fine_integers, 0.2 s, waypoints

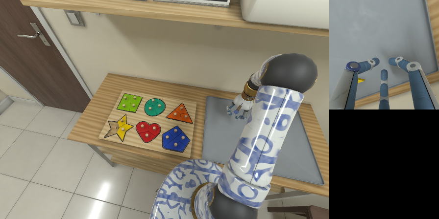R 534 -132 832, -1 0 -100, 87 50 0, 26, tips 0 -21 147, 18 10 146, -18 11 146. Base. Camera 11 165 1527, 56 11 -82, 20 -98 0
53358,-13180,83152,-15651,-27130,-2,2622,0,-2118,14671,1828,1002,14620,-1833,1087,14622,0,0,0

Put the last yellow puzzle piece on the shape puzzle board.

54827,-19227,83162,-17025,-26322,30,2582,0,-2115,14675,1762,974,14616,-1838,1101,14618,-3,-2,0
